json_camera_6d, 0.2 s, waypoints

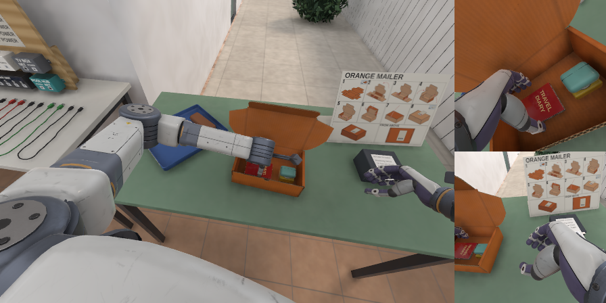R 414 91 530, -57 26 78, 46 -69 57, 39, tips 15 20 124, 21 74 125, 4 74 125, -12 75 122, -27 77 109. L 132 48 711, 0 63 77, -26 75 -61, 84, tips 15 3 124, 21 -96 126, 4 -96 125, -13 -96 122, -28 -96 107. Base. Head 24 51. Camera 1410, 0 -64 -77
{"right": {"position": [0.414, 0.091, 0.530], "rotation": [-0.680, -0.680, -0.273, 0.457, -0.685, 0.567], "gripper": 0.039, "thumb": [0.015, 0.020, 0.124], "index": [0.021, 0.074, 0.125], "middle": [0.004, 0.074, 0.125], "ring": [-0.012, 0.075, 0.122], "little": [-0.027, 0.077, 0.109]}, "left": {"position": [0.132, 0.048, 0.711], "rotation": [0.966, 0.196, -0.166, -0.257, 0.748, -0.612], "gripper": 0.084, "thumb": [0.015, 0.003, 0.124], "index": [0.021, -0.096, 0.126], "middle": [0.004, -0.096, 0.125], "ring": [-0.013, -0.096, 0.122], "little": [-0.028, -0.096, 0.107]}, "base": [0.000, 0.000, 0.000], "head": [0.412, 0.882]}

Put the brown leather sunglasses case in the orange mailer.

{"right": {"position": [0.414, 0.092, 0.530], "rotation": [-0.681, -0.680, -0.273, 0.457, -0.685, 0.567], "gripper": 0.039, "thumb": [0.015, 0.020, 0.124], "index": [0.021, 0.074, 0.126], "middle": [0.004, 0.074, 0.125], "ring": [-0.012, 0.076, 0.122], "little": [-0.027, 0.077, 0.109]}, "left": {"position": [0.127, 0.022, 0.668], "rotation": [0.966, 0.197, -0.164, -0.257, 0.746, -0.615], "gripper": 0.084, "thumb": [0.015, 0.002, 0.124], "index": [0.021, -0.096, 0.126], "middle": [0.004, -0.096, 0.125], "ring": [-0.013, -0.096, 0.122], "little": [-0.028, -0.097, 0.107]}, "base": [0.000, 0.000, 0.000], "head": [0.412, 0.882]}
